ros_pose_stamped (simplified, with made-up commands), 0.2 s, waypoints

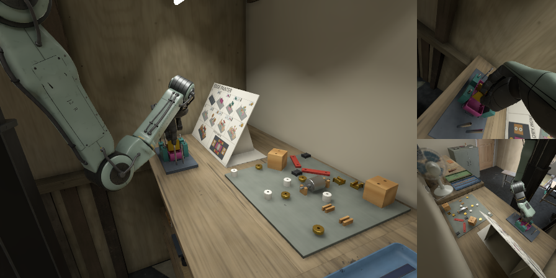R 296 419 925, -2 3 -100, -31 95 3, 0, tips 20 45 148, 31 64 149, 8 62 150, -13 51 67. Base. Camera 383 -501 1277, 6 93 -37, 99 -9 -7
pose: {position: {x: 0.2960, y: 0.4190, z: 0.9249}, orientation: {x: 0.156, y: -0.988, z: -0.015, w: 0.008}}
gripper: {position: 0.0000}
thumb: {thumb_x: 0.0197, thumb_y: 0.0454, thumb_z: 0.1482}
index: {index_x: 0.0306, index_y: 0.0640, index_z: 0.1491}
middle: {middle_x: 0.0077, middle_y: 0.0624, middle_z: 0.1497}
ring: {ring_x: -0.0135, ring_y: 0.0514, ring_z: 0.0669}
base: {forward: 0.0000, left: 0.0000, turn_left: 0.000}

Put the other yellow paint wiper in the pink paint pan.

pose: {position: {x: 0.2960, y: 0.4191, z: 0.9233}, orientation: {x: 0.159, y: -0.987, z: -0.015, w: 0.008}}
thumb: {thumb_x: 0.0208, thumb_y: 0.0615, thumb_z: 0.1423}
index: {index_x: 0.0286, index_y: 0.0562, index_z: 0.1464}
middle: {middle_x: 0.0067, middle_y: 0.0515, middle_z: 0.1447}
ring: {ring_x: -0.0134, ring_y: 0.0506, ring_z: 0.0675}
